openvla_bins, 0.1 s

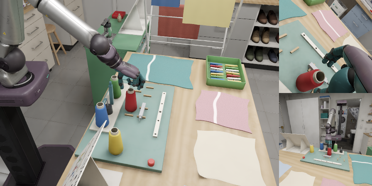R -40 -30 1004, -1 78 62, 100 -3 5, 57, tips 15 11 125, 24 83 125, 6 83 126, -10 40 66, -21 39 59. Base. Camera 1637, 1 -78 -62

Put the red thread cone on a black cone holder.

128 134 132 128 128 128 152 128 128 128 128 128 128 128 128 128 128 128 128 128 128 128 128 128 128
